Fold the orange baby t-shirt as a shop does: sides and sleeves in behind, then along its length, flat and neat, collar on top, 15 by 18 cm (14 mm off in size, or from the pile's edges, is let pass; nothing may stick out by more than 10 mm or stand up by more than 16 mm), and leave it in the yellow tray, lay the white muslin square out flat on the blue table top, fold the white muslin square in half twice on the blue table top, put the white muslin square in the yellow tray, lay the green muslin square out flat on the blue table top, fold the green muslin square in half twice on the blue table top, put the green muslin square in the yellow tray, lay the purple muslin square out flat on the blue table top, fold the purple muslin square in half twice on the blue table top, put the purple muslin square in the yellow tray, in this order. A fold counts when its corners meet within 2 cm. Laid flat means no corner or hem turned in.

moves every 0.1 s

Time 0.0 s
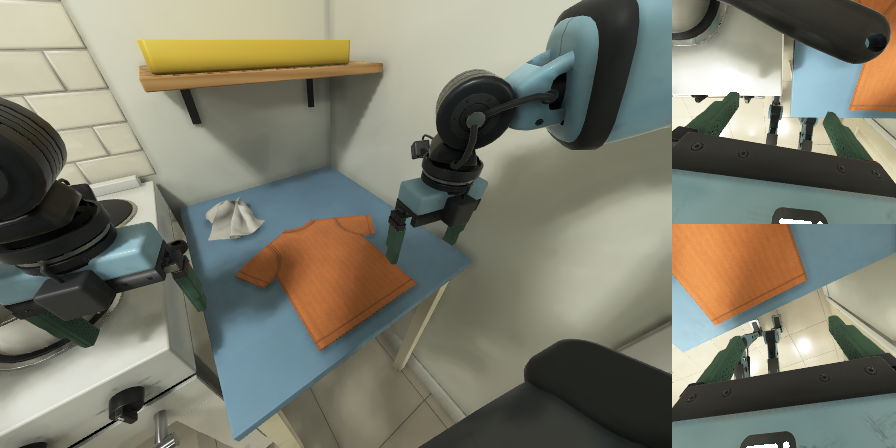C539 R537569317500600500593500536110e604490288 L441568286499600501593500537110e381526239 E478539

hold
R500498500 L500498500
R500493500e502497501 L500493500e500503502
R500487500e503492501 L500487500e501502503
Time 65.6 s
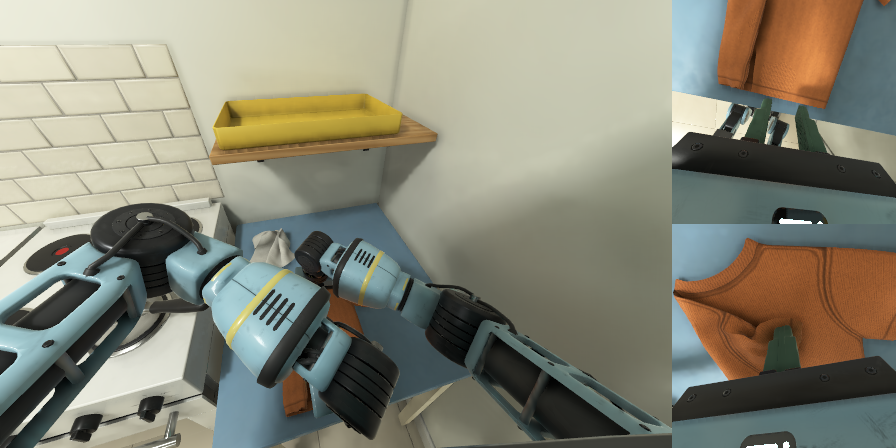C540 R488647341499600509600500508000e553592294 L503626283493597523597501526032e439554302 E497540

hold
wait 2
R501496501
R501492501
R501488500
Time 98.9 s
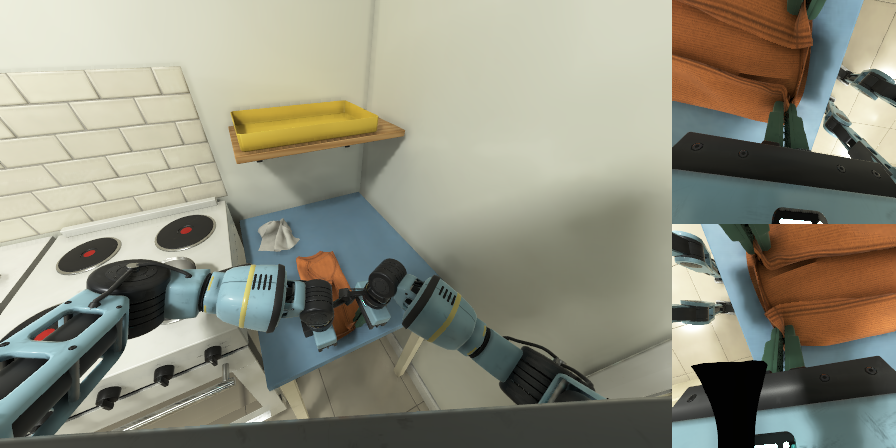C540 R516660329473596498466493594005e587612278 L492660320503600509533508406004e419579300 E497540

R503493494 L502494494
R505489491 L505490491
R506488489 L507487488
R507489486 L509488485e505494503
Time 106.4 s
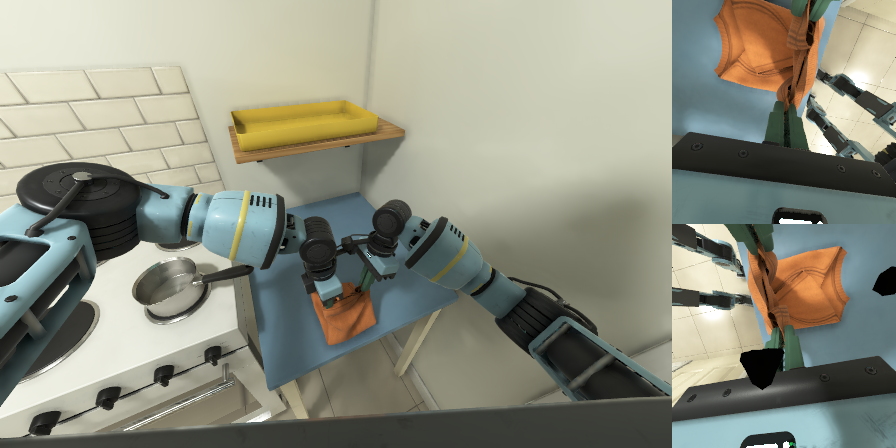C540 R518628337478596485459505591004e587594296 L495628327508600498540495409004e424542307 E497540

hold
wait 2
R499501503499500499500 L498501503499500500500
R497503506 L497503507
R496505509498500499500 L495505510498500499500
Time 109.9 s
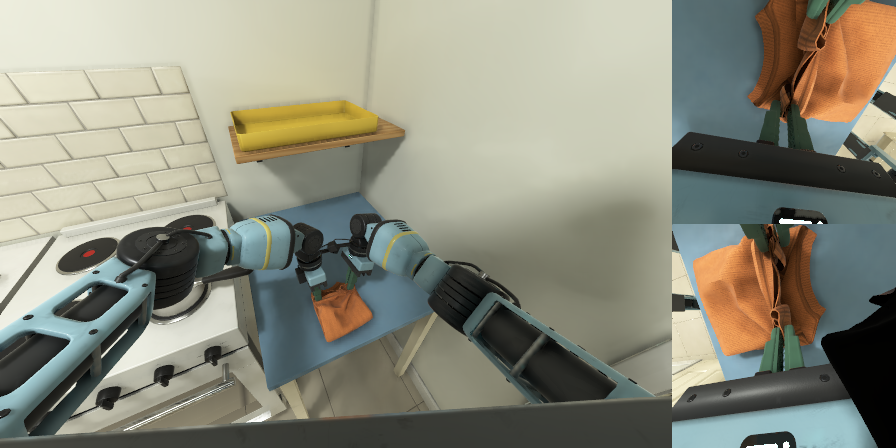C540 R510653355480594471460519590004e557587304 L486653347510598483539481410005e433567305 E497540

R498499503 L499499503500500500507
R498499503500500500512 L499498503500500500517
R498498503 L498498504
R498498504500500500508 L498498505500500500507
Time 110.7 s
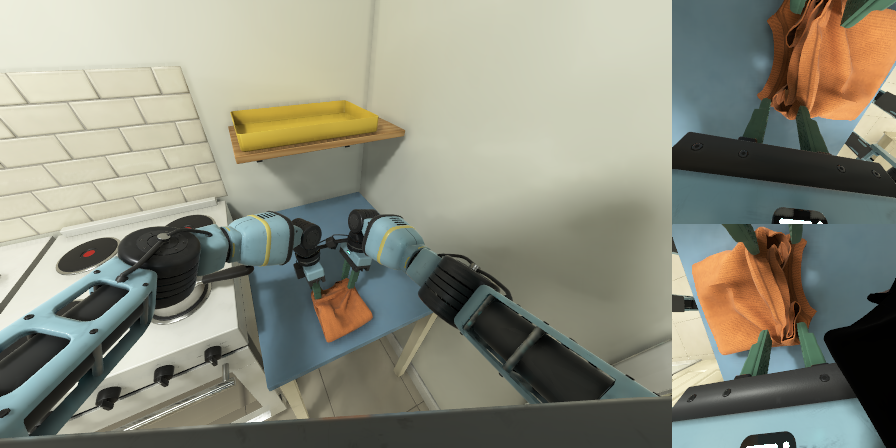C540 R509651358480594472460518590035e552584305 L484651350509598484540482410035e434567306 E497540

R499490503503500501500 L499490502503500501500
R499487503504500502500 L499488503504500502500e494485503
R499486502504500502500 L499486503505500502500e495483503
R500486501504500502500 L500485501504500502500e495484502
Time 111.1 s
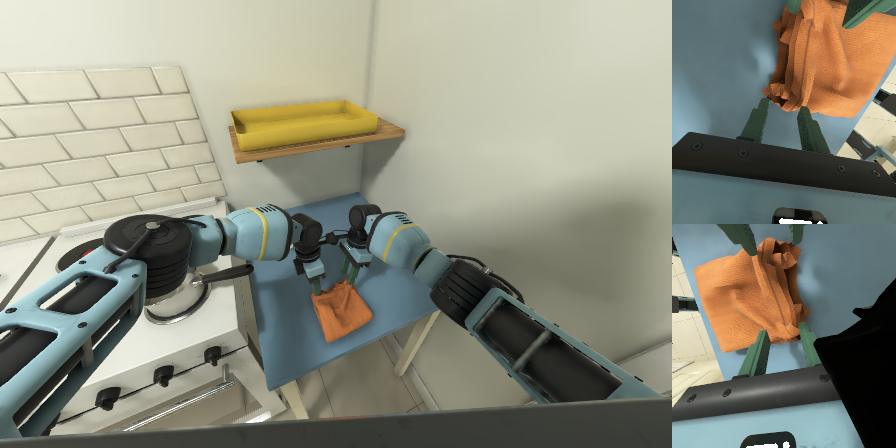C540 R509646359478595477460513591039e558585305 L484647351507599489540488409038e431561307 E497540

R500484500504500502500 L500484500504500502500
R500487498503500502500 L500487498503500501503
R501486496503500502500 L501486496503500501500
R503485494503500501500 L503485494503500501500
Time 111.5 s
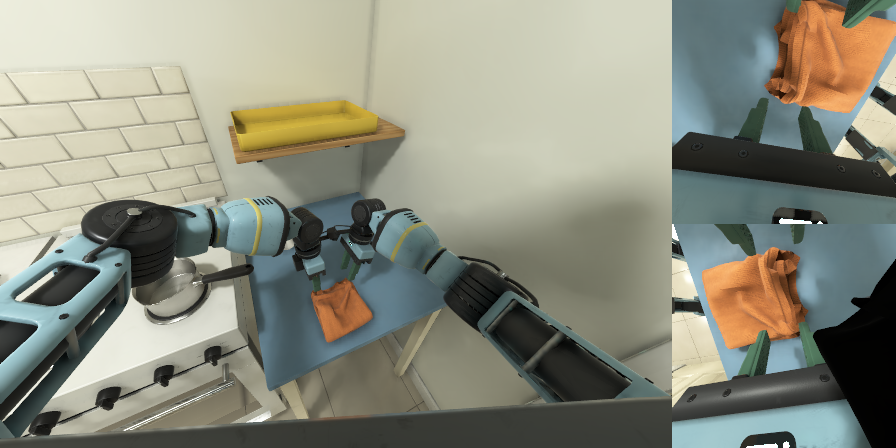C540 R509640358476595482460507591039e565587304 L484640351505600495540493409041e428555307 E497540

R504485492503500501500 L504485491503500501500
R504485490502500501500 L504485491
R505485489502500501500 L505484490502500500500
R505484489502500500500 L506484488502500500500
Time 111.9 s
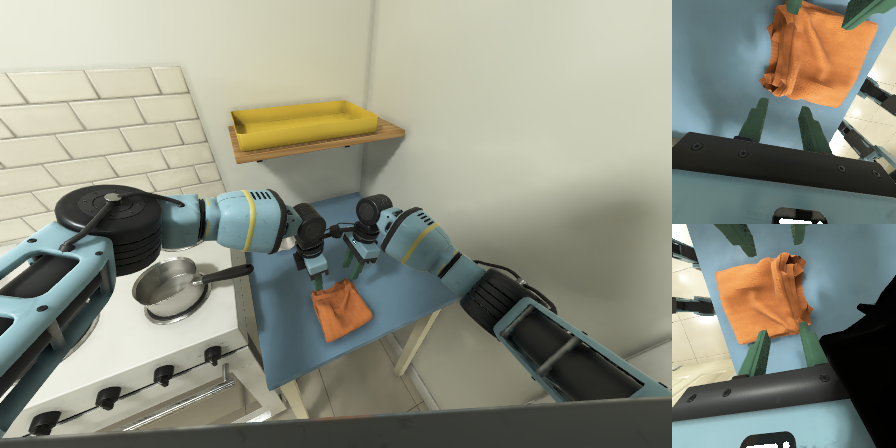C540 R511633354475596486460502591039e573589302 L486634347504600499540497409041e426549307 E497540

R505484488502500500500 L505485487502500501500e497482499
R505486488502500501500 L505486488502500501500
R504492492 L504491493
R501498497500500500500
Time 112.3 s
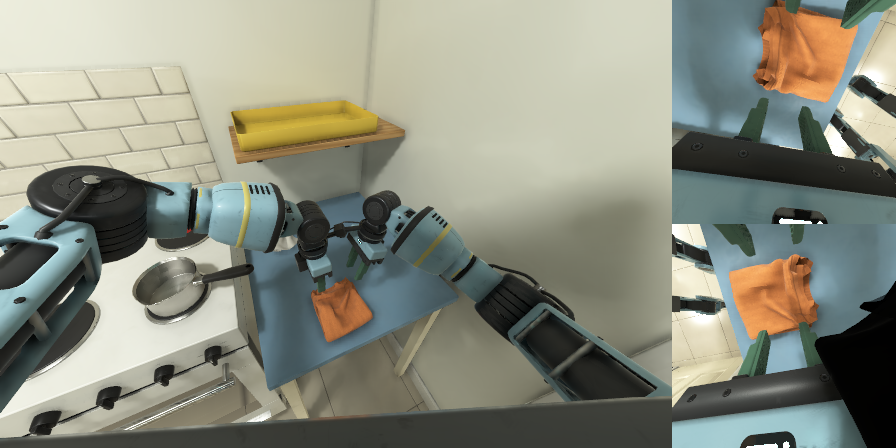C540 R513628350474596489460499591039e578591301 L488628342503600502540501408041e425543307 E497540

hold
hold
hold
hold
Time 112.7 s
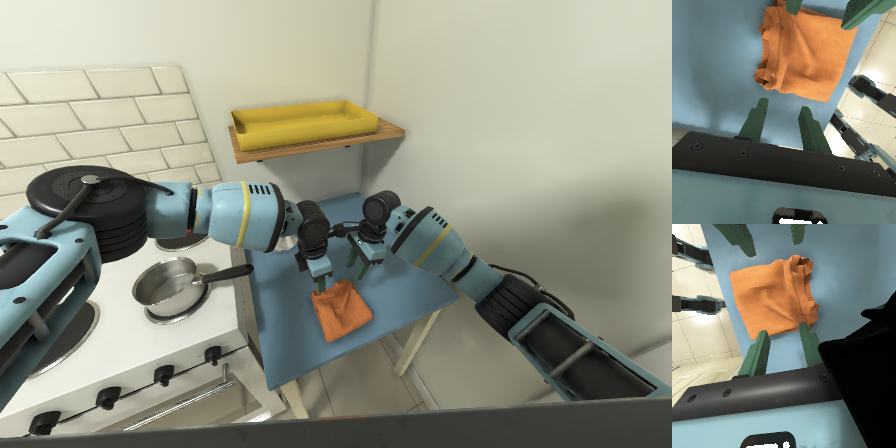C540 R513628350474596489460500592039e579591300 L488628342503600502540500408041e425543307 E497540

R500505501500500500504 L501505499
R499511502500500499509 L501511499500500500506
R498516502 L501517499
R498517502501500499505 L501518499500500501508
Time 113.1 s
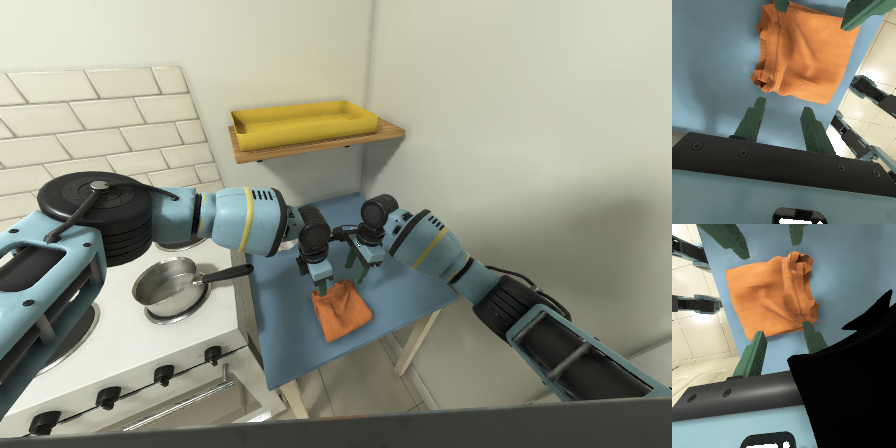C540 R512632350475596489460500592048e577591300 L488632342503600502540500408047e426546307 E497540

R498520502501500499500 L501520498
R498521502501500498503 L502521498500500501503
R499522501 L501523499
R499522501 L501523500e507512500
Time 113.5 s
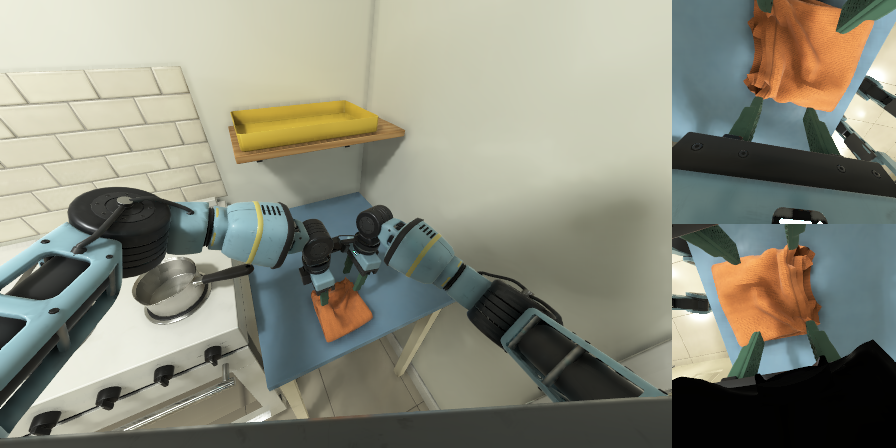C540 R512641351477597490460500591056e575594299 L489641341501600501540501408054e428552307 E497540

R500522501 L500522499e506511500
R500520500 L500520499e505512500
R500519500 L500519499e504513499
R500518500 L500517500e505512499
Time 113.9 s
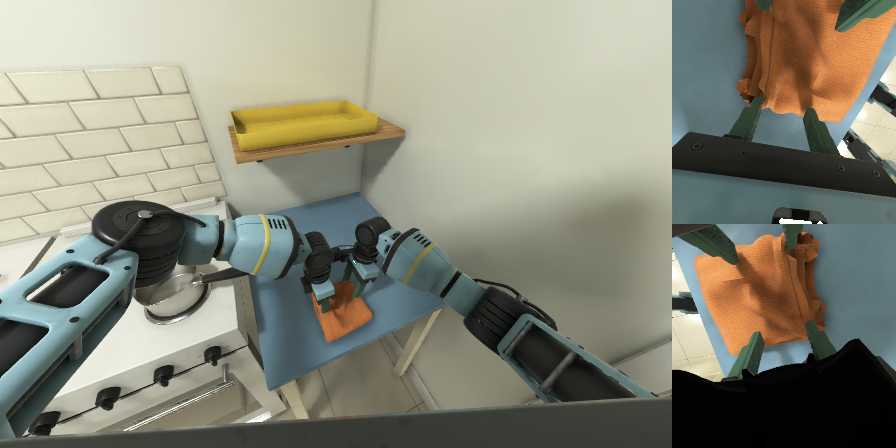C540 R511648351477597490460500592056e573596298 L489649341501600501540500409054e431557307 E497540

R500516500 L500515500e504510499
R500515499 L500514500e504510499
R500512500 L500512500e503508499
R500509500 L500509500
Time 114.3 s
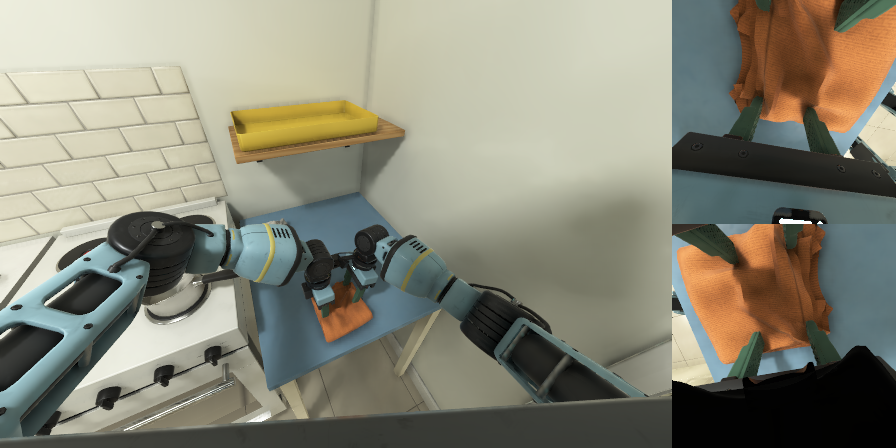C540 R511655351477597490460500592056e572598297 L489656341501600501540500408054e432561307 E497540

R500507500 L500508500
R500506500 L500506500
hold
hold
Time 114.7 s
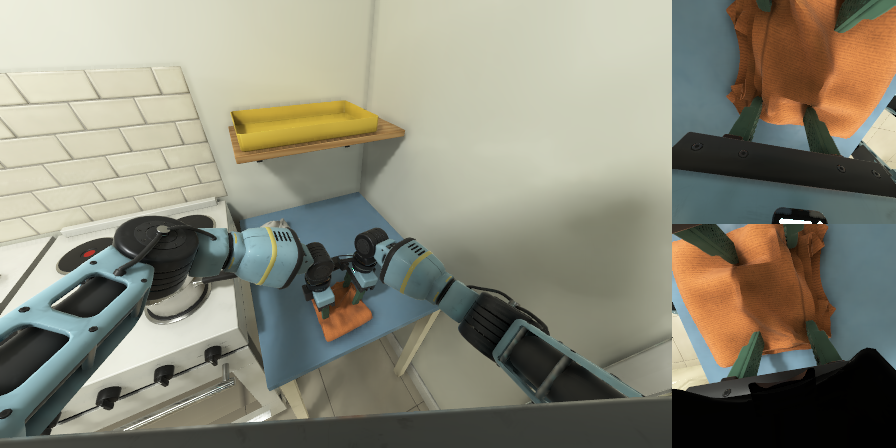C540 R511658351477597490460500592056e571598296 L489658341502600501540501409054e433563307 E497540

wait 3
R500501500 L500502500
R500502501 L499503500
R500503501
hold
hold
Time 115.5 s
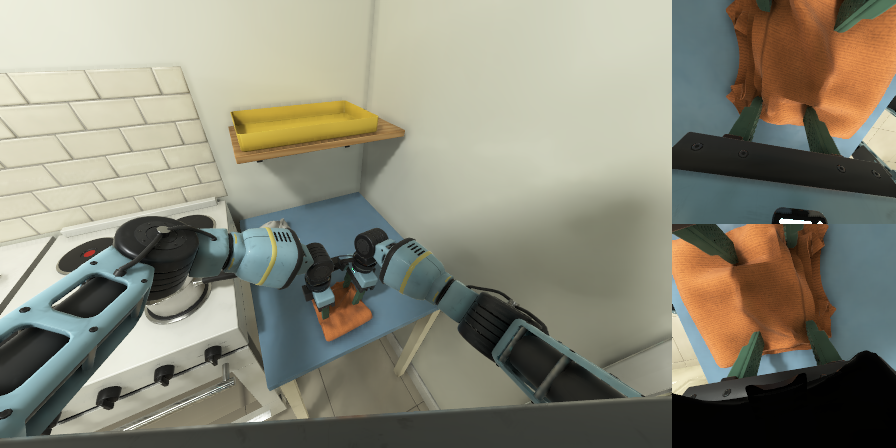C540 R511658352477597490460500592056e571598297 L489659341502600502540501409054e433563307 E497540

R500502501500500500503 L499503501499500500504
hold
R500502502501500500505 L498502501500500500504
L498502501
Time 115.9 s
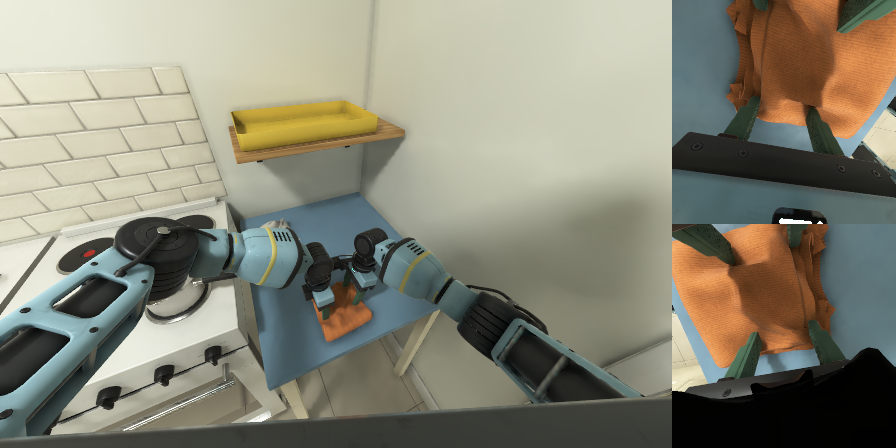C540 R511658352477597490460500592061e571598297 L489659342502600501540500408061e433563307 E497540

R501501502500500500504 L497502502500500500504
R501501503 L497502502
R501502503500500500504 L497502502500500501505
R502502503 L496502502
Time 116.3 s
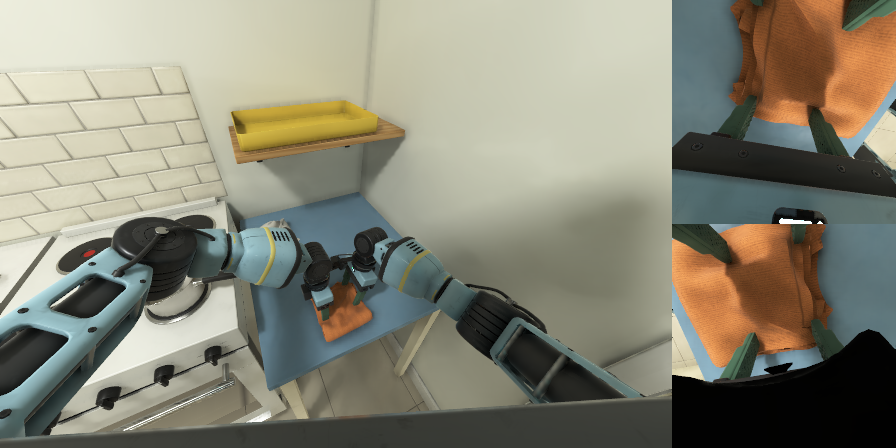C540 R511658353477597490460500591069e570598297 L488659342502600501540500408069e432563306 E497540

R502502503 L497502502
L497502502
hold
hold
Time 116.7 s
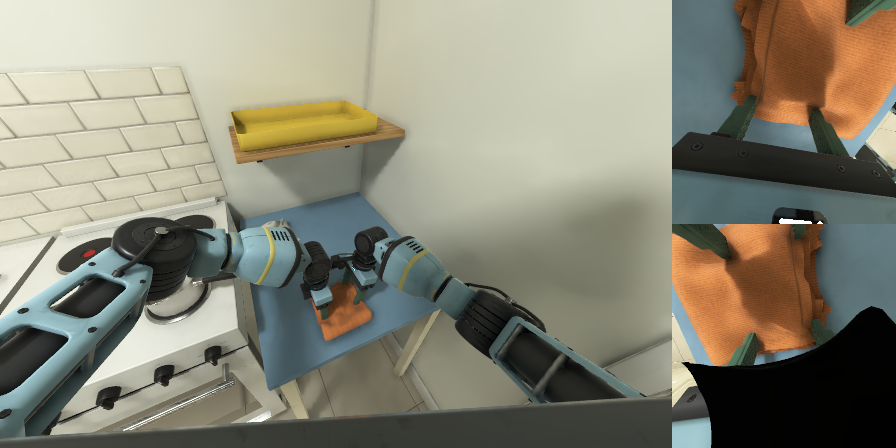C540 R512658353477597490460500592069e570598297 L488659343502600501540500408069e432563306 E497540

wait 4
R501502501
hold
hold
hold
R501497501 L498498501
R501492501 L498493501
R501488501 L499488501
R500485501 L500485500
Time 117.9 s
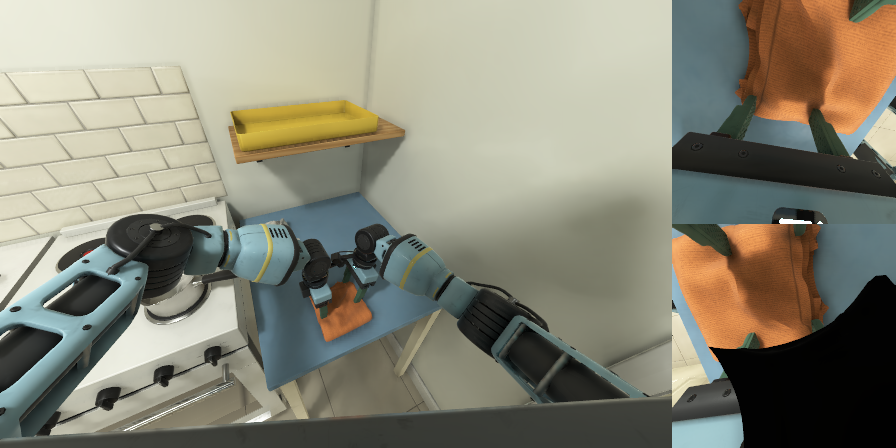C540 R512656353477597490460500592069e571597297 L487657342502600501540501408069e431561306 E497540

R500484500 L500483499
R500484500 L500484500
R500486499 L501486499e498488501
R501487497500500500490e508495502 L502488496499500500491e499489501
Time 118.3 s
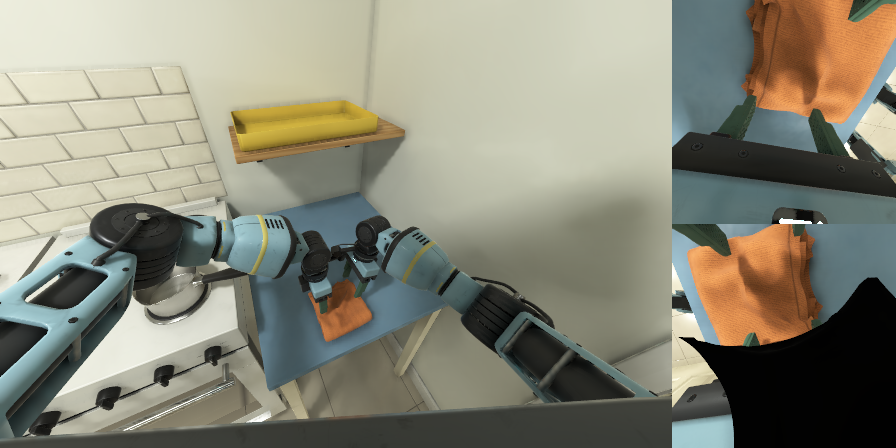C540 R512649353477597490460500592069e573595298 L487650343501600501540501408069e429557307 E497540

R504489491 L504489491e498490501
R507490485500500500481 L506490485500500500486e498490501
R510492480 L509492479e499490500
R511492478500500500490 L511493476500500500489e501491500
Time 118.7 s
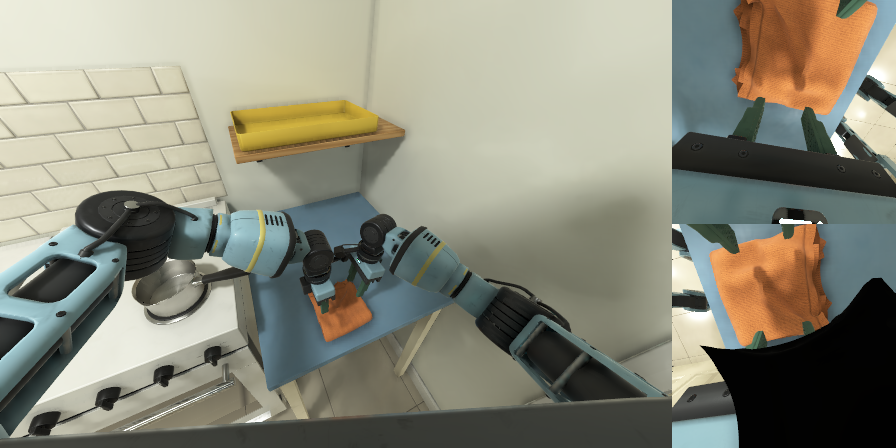C540 R515644347478597491460499592048e580596297 L490645336502600501540501408049e429552307 E497540

R511495477 L511495475e503493500
R511498477499500500492 L510498476499500500493e503495501
R510498481 L510498480
R508500484 L508499483
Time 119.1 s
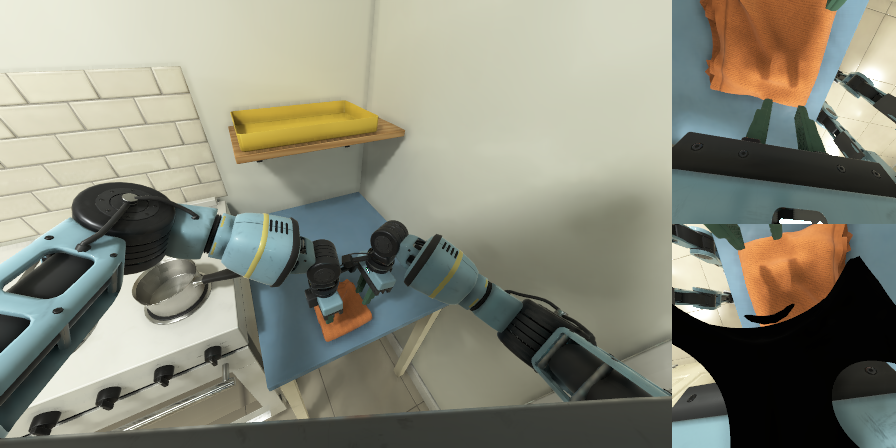C540 R519642338478597491460500592030e589598292 L494643326501600501540500409031e430550308 E497540

R504499491 L504499490
hold
hold
hold
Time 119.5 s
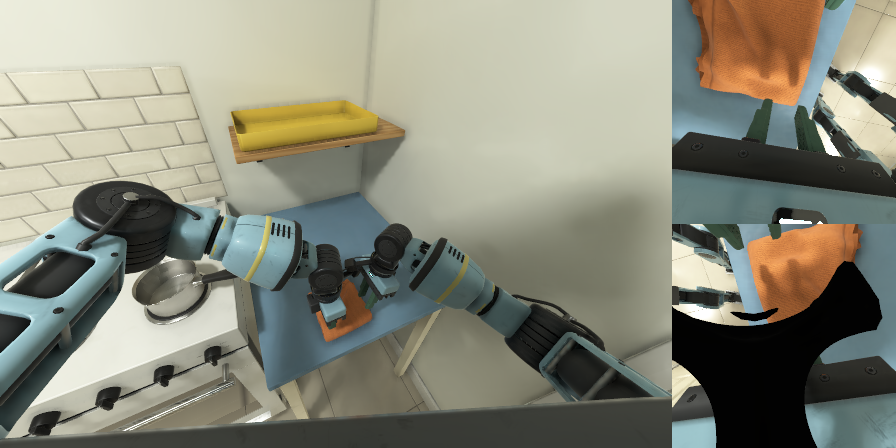C540 R521642336478597490460500592030e591599291 L495643324501600501540500408031e431549308 E497540

R499502501500500500503 L500503501500500500503
R499505501500500500506 L499507501500500500506
R498508502 L498510502
R497509503 L498511503
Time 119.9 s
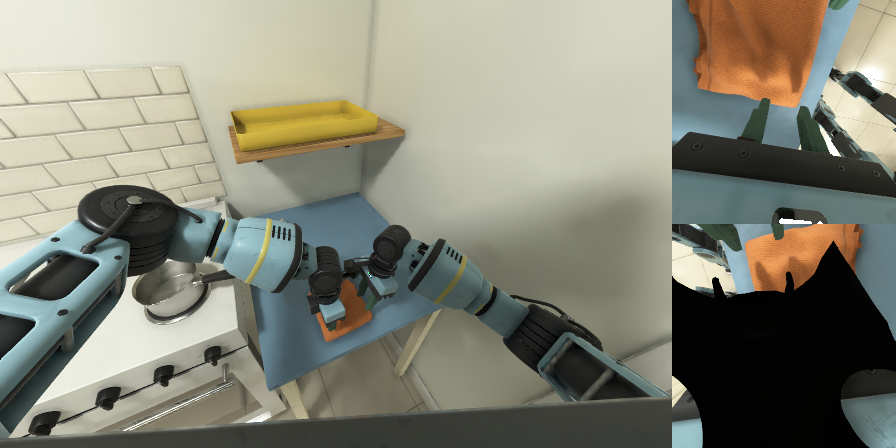C540 R520644336478597490460500592036e590599291 L495645324501600501540500408037e431551308 E497540

R498510502 L498512502
R499512501 L499513501
R500513501 L499513500
R500513500500500500503 L500513500
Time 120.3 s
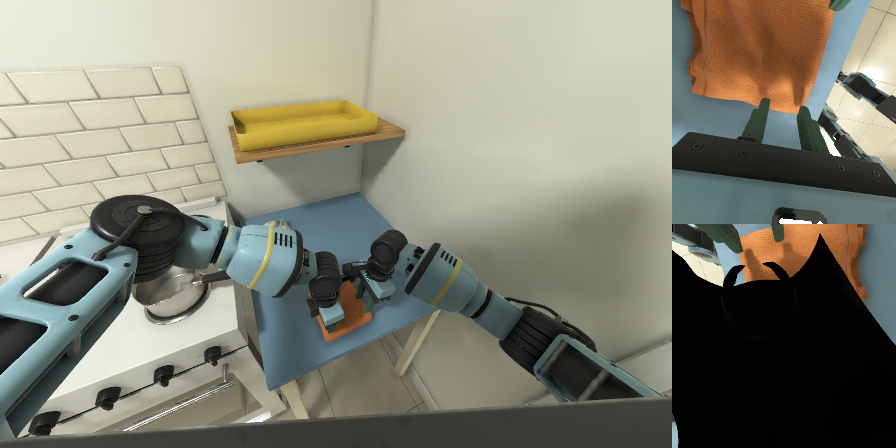C540 R519649337478597490460500592036e588600290 L494651325501600501540500409037e431555307 E497540

R500513500 L500513500
R500513500 L500512500
R500512500 L500511500e504504500
R500511500 L500510500
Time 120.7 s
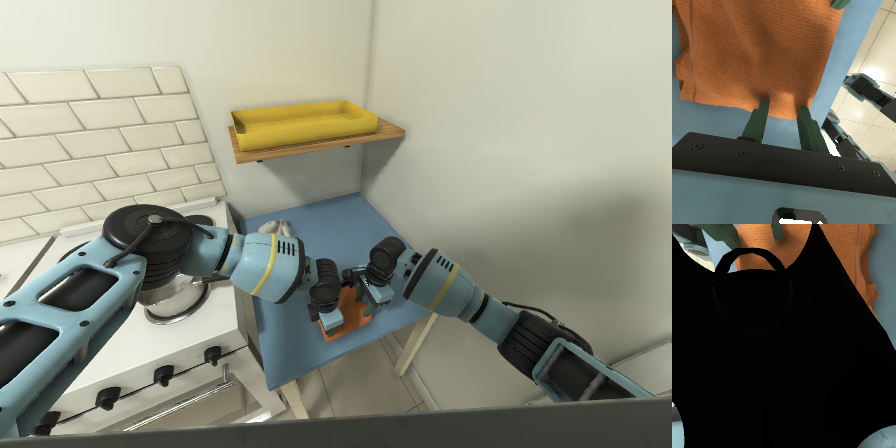C540 R519654337477597490460500592039e588602289 L494656325502600501540500409037e433558307 E497540

R500510500500500500497 L500508500
R500510500500500500496 L500507500
R500509499 L500506500
R500507499500500500503 L500505500
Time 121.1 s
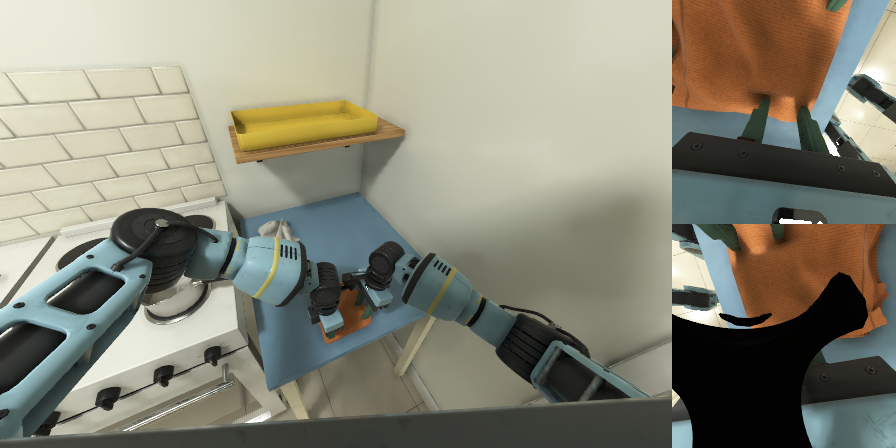C540 R519658337477597490460500592035e587603288 L494659325502600501540500409036e434560307 E497540

R500504500
hold
hold
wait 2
R502502497 L501503497
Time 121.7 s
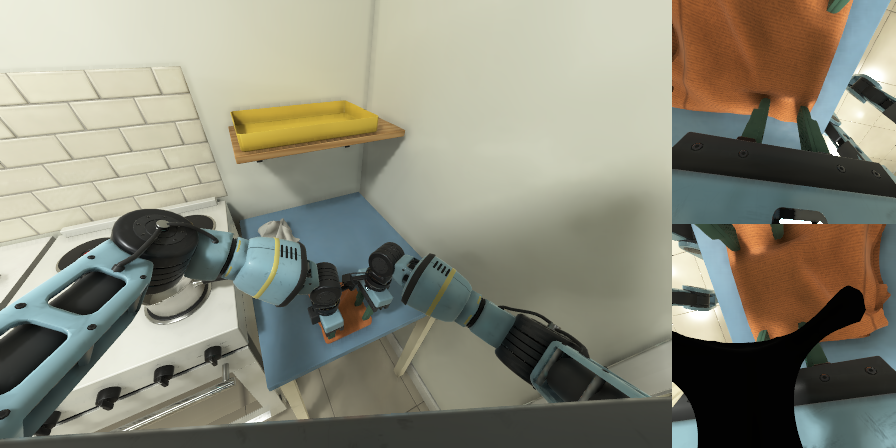C540 R519658337477597490460500592038e587603288 L494659325502600501540500409036e434560307 E497540

R503502493 L503503493
R505502490 L504503489
R506502487 L505502486
R507502485 L506502484
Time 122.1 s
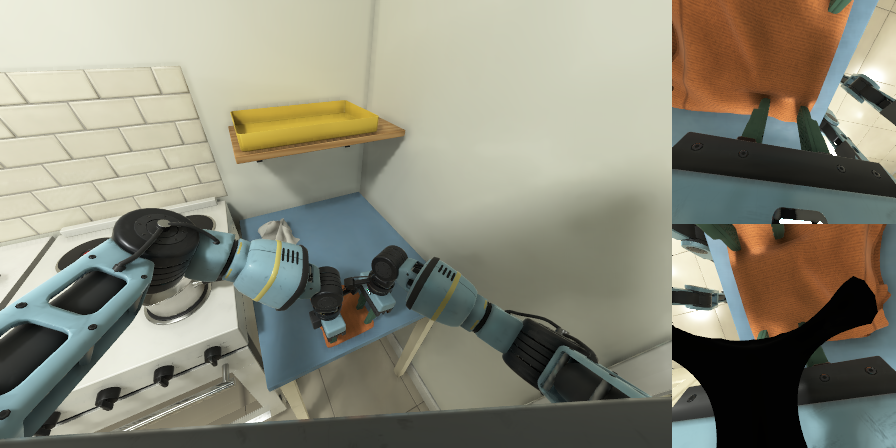C540 R521658333477597491460499592038e590604286 L496659322502600501540500409036e434560307 E497540

R508502484 L507502483
R509502483 L508502482
R509502482 L508502481
R508502482 L508502481e508499500
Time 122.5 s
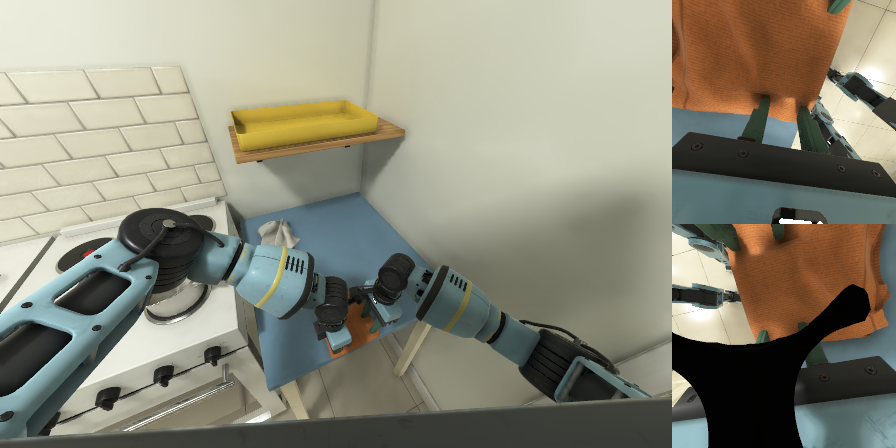C540 R524658326477597491460499592038e595605282 L499659315502600501540501409036e436560307 E497540

R508502483 L507502483e508498500
R508501484 L507502484
R507501486 L505501486
R505501488 L504501488
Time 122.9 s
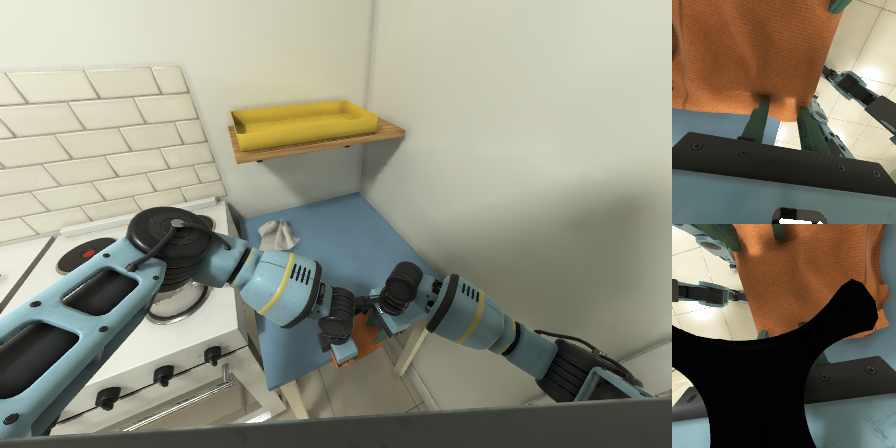C540 R527658320477597491460499592038e600606278 L502659309501600501540501409037e439559307 E497540

R504501491 L504501490
hold
hold
hold
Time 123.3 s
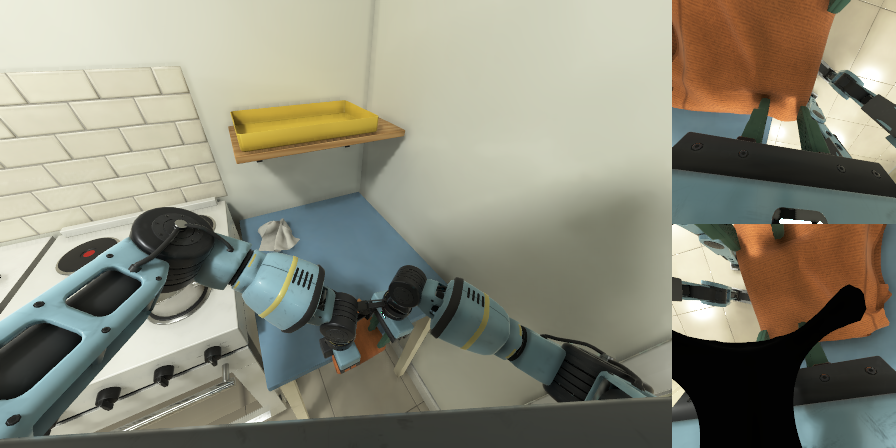C540 R528658318477597491460499592038e602606277 L503659306501600501540501409037e440559307 E497540

R501495499 L500495499
R501487499 L500489499
R500480500 L500483499
R499477501 L500479500500500500503
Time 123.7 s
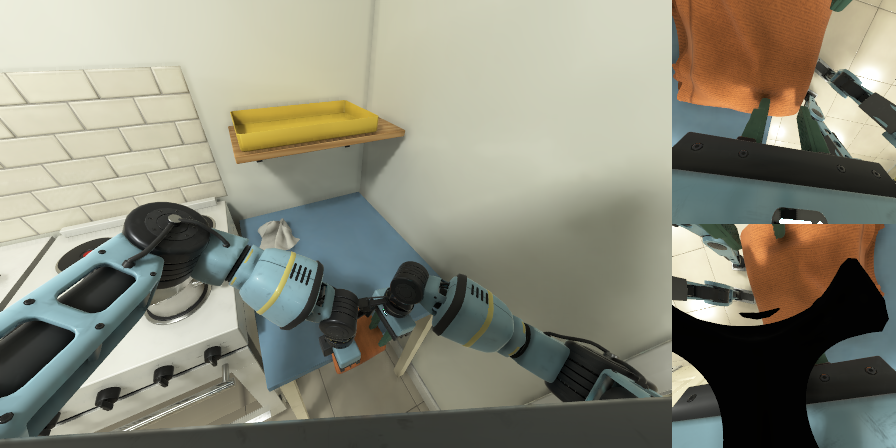C540 R528655317477597490460500592038e602604277 L503656306501600501540500409037e439557307 E497540

R500475502 L500476500
R502475502 L499475500500500500514e495480501
R506476506 L497476499e494480500
R509479509 L496478498500500500509e492483500
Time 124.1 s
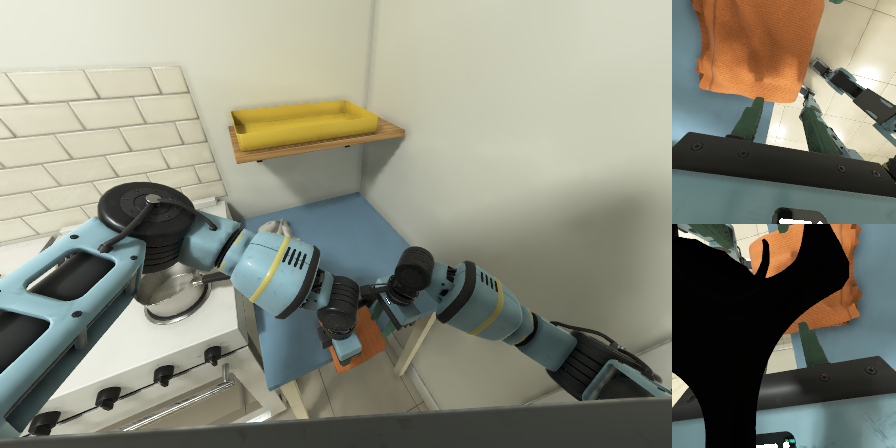C540 R529643319478597491460500592038e604601280 L502644306502600502540501408051e436549308 E497540

R510484510 L495482497e492487500
R508488509 L495487498e493490500
R505493506 L498492499
hold
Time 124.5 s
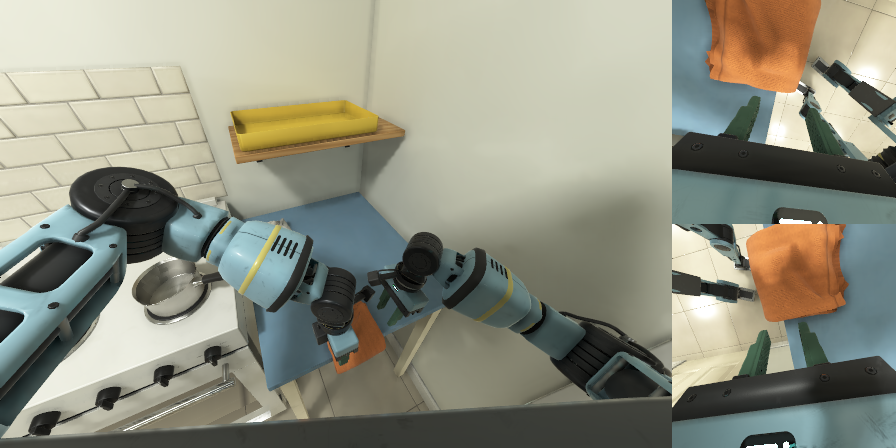C540 R532637322478597490460500592038e605598282 L500638305502600502540501409060e434544308 E497540

hold
hold
B499499500
B491496500
B477491499
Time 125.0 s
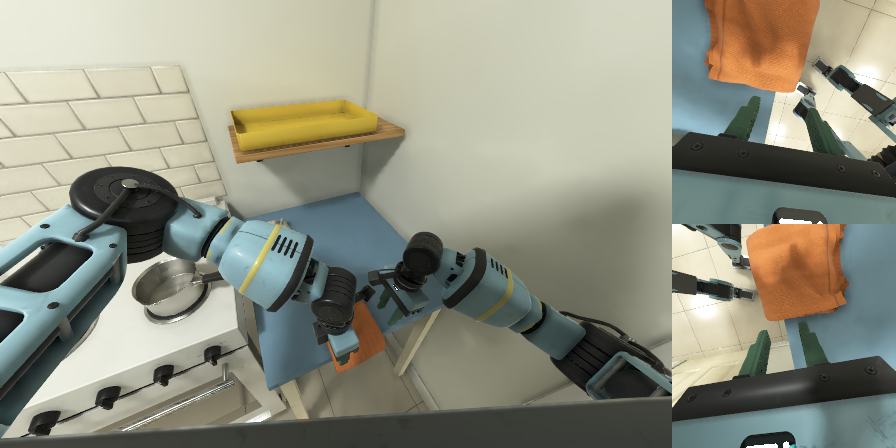C540 R533638322478597490460500592038e606598281 L501638305502600501540500409060e434544307 E497540

B463486499
B454483499
L501499497500500500500 B454483499
B462486498
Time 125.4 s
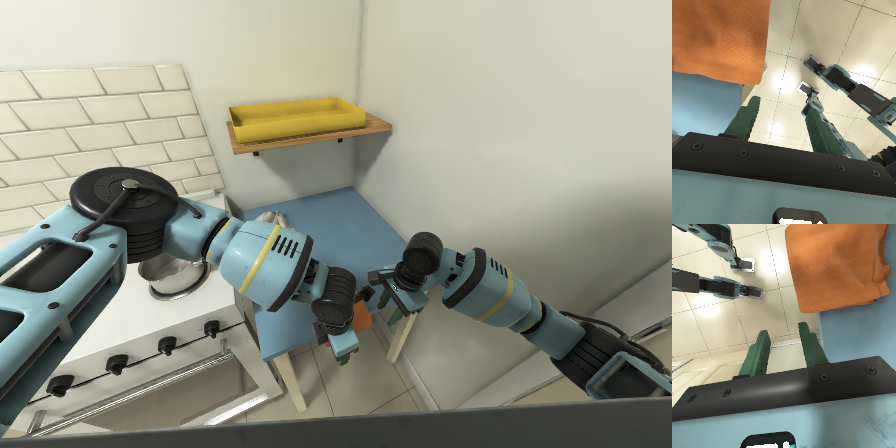C540 R532637323478597490460500592038e605598283 L500638305502600501540501408060e433544309 E497540

B477491499
hold
hold
hold
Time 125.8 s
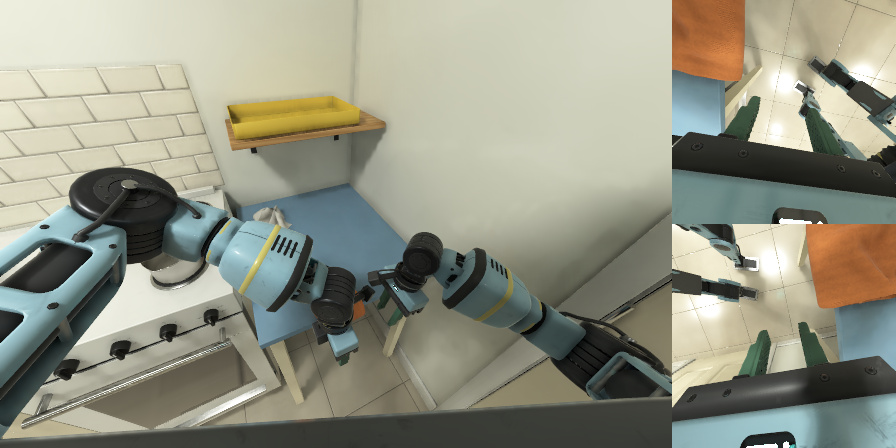C540 R532637323477597491460500592038e605598283 L500638305502600501540501409060e433544309 E497540

hold
hold
hold
R500500500 L500500500
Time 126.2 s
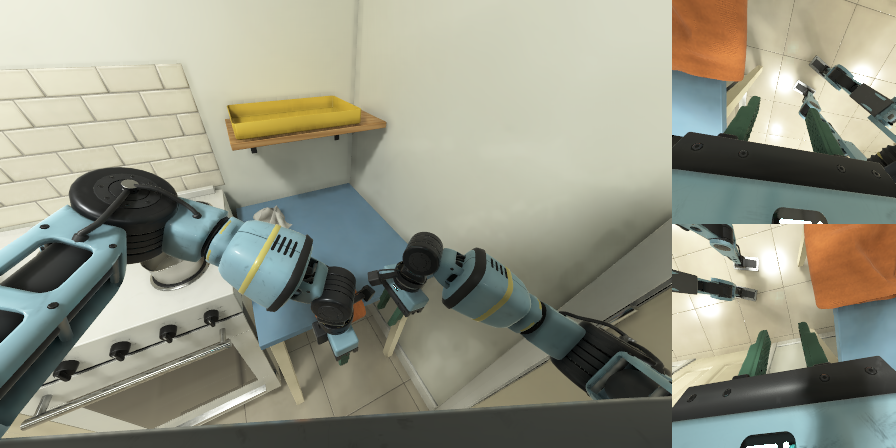C540 R532637323478597490460500592038e605598282 L500638305502600501540500409060e433544308 E497540

hold
hold
hold
Le497505500
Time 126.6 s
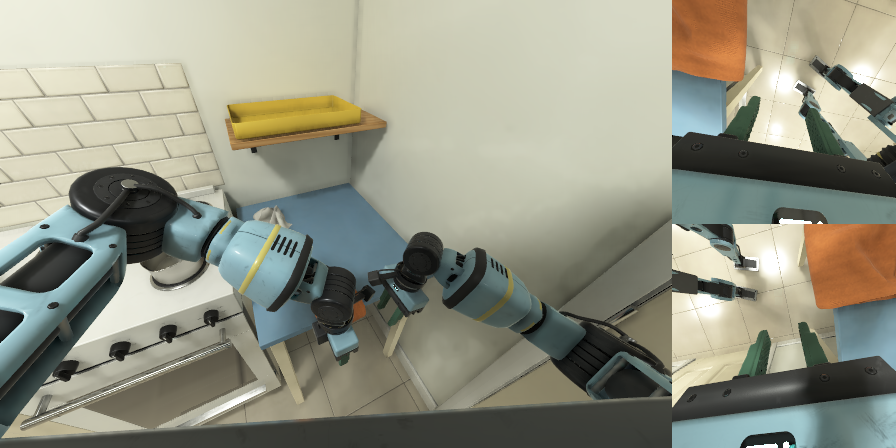C540 R532637323478597490460500592038e605598282 L500638305502600501540500409060e433544308 E497540

Le490518500
Le485530498
Le484535497
L500500500e486536495
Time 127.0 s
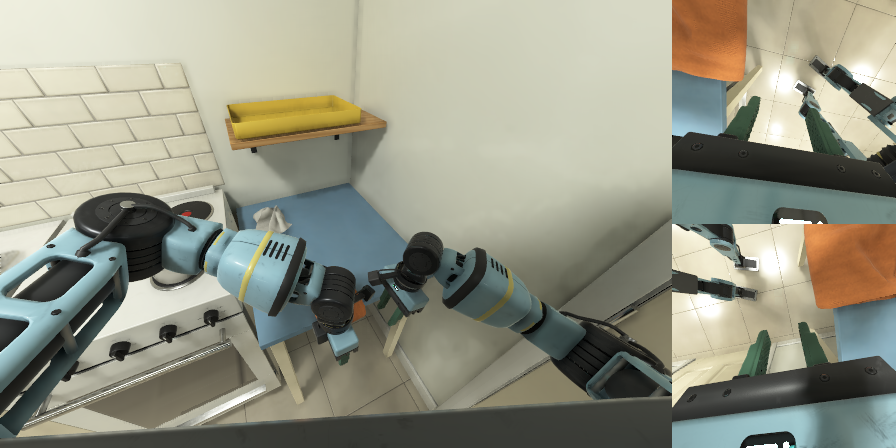C540 R533637323478597490460500592038e605598282 L500638305502600501540500408060e428555307 E497540

Le488537493
Le490535491
Le492535490
Le495536489
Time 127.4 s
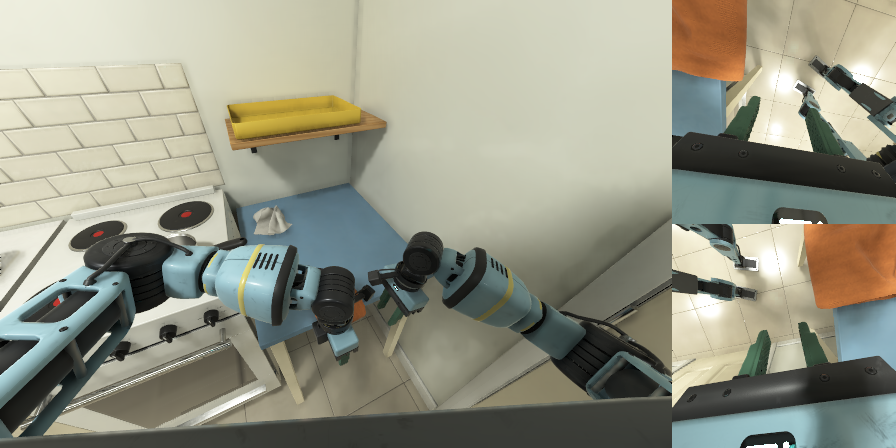C540 R533637323478597490460500592038e605598282 L500638305502600501540500408060e424570304 E497540

Le496535487
Le498527489
hold
hold
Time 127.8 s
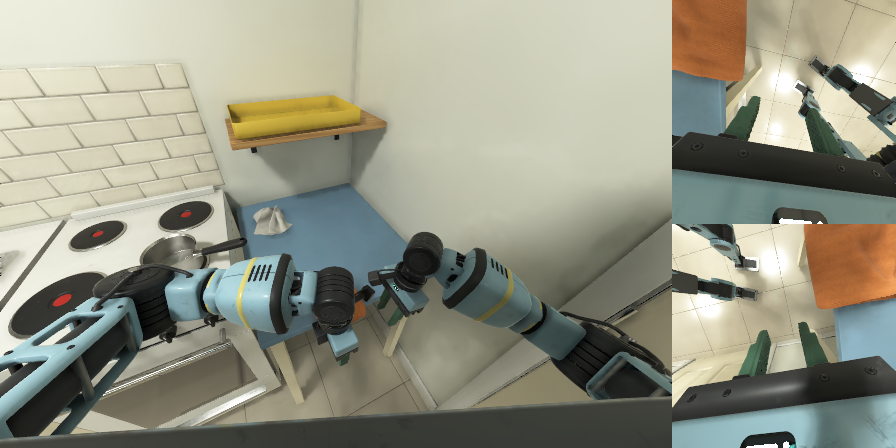C540 R533637322478597490460500592038e605598282 L500638305502600501540500409060e423581299 E497540

hold
hold
R505513495501505498500 L502503501504500502503
R511525490501510495500 L504505503507500504505
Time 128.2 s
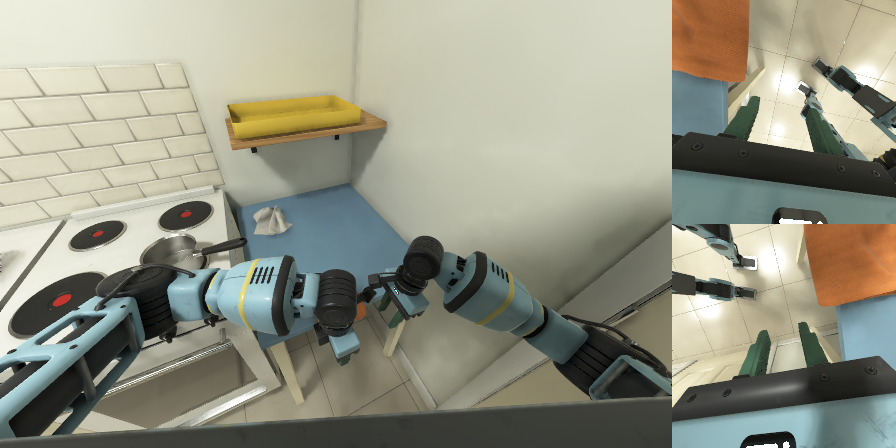C540 R534641321479598492464500593038e606599281 L501639305500600505540504409065e424581300 E497540

R515532486501512494500 L506507504509500505500
R516533486501513494500 L506507505510500505503
R516536483501515493500 L505508505511500505500
R516537482501516493500 L505507505512500506503
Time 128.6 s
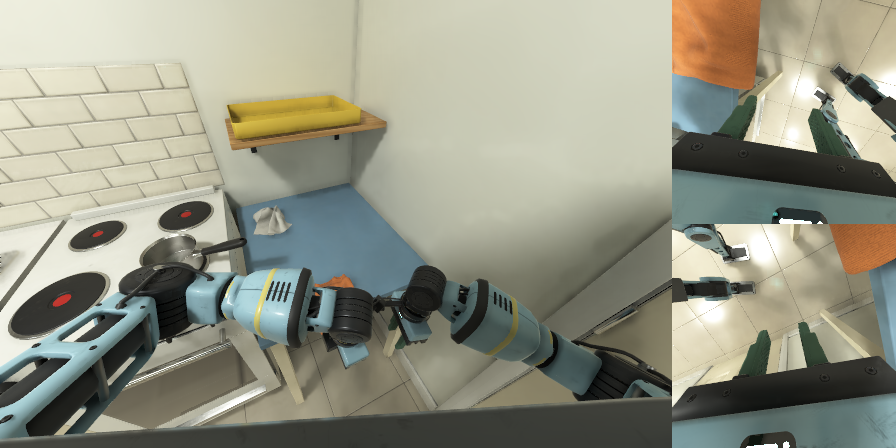C540 R540656314488599497485501599038e610603273 L503642308492598520539521411071e430581300 E497540

R517537480501516494500 L506508506513500506500
R518538478501516494500 L506508506513500506503
R518539476501517495500 L506508506513499506500
R517539475501517496500 L506508506513499507500
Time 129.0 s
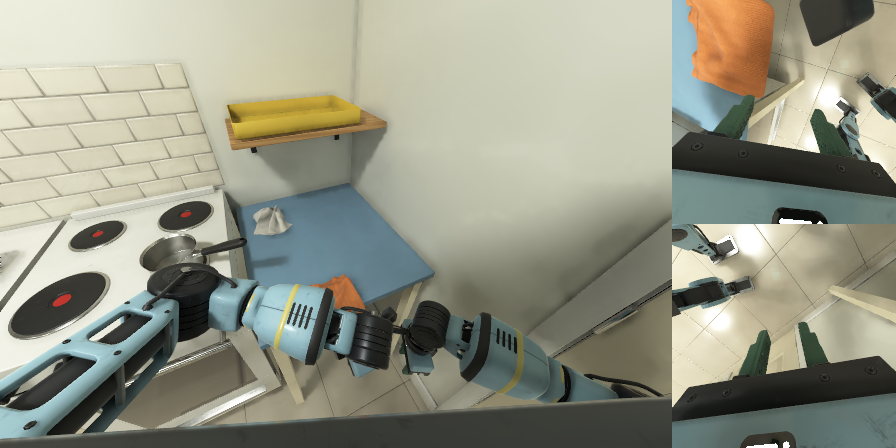C540 R547670306494600500506501600038e613607262 L505645310484592536538539416074e439582300 E497540

R518538474501518497500 L505508506514500507500
R517538472500518499500 L505509506514501506505
R516538470500518500500 L505509506514500506500
R516537469500518499497 L504508507514500506500
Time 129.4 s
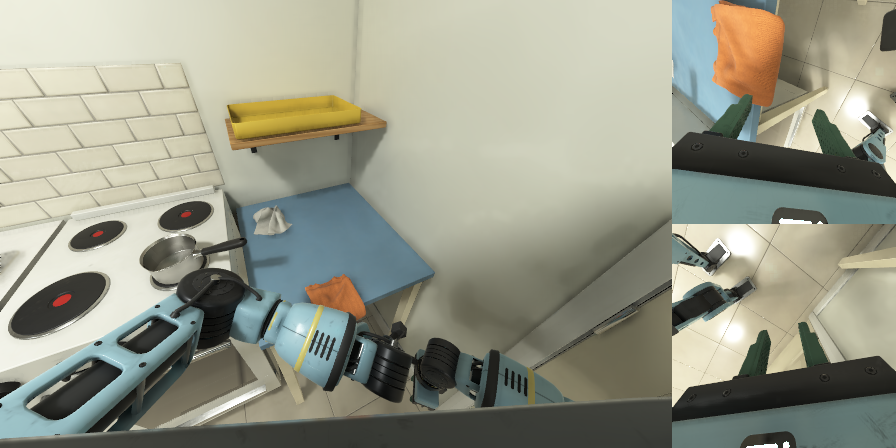C540 R555689293497600501536500593038e615610250 L508649313475579556532561428079e449584299 E497540

R517536469500518499500 L503507509514500506500
R517535468500518499500 L503507509514500506503
R517533468499518499500 L503508509513500506500
R516531468499517500500 L502507509513500506500
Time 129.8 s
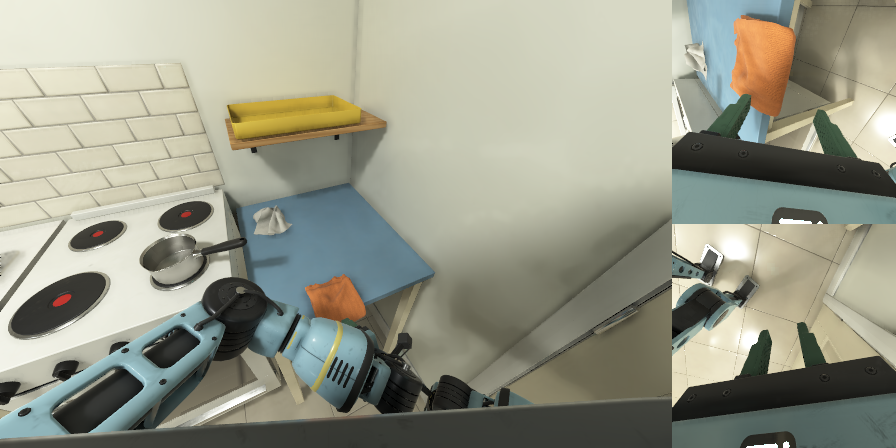C540 R562703280499600501560500580035e616612238 L509652317468564570526577442082e457586296 E497540

R515530468500516500500 L501506510513500506500
R514527470500514499500 L502506508511501505500e513510490
R509516482500509499497 L502504505507501503500e500518488
R503505494500503500497 Le489525487
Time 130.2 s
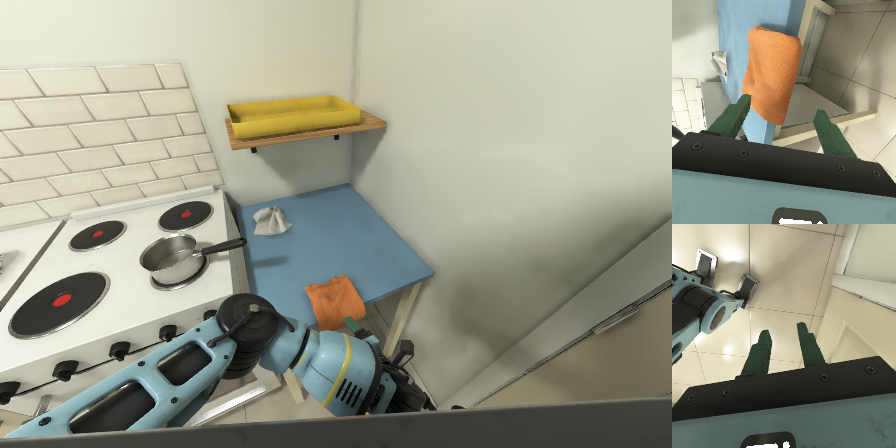C540 R567713270499600501572500569032e615613230 L510654320465552578521586453082e462592291 E497540

Le484528485
Le485528483
L499500500500500500500e487526481
Le489525479
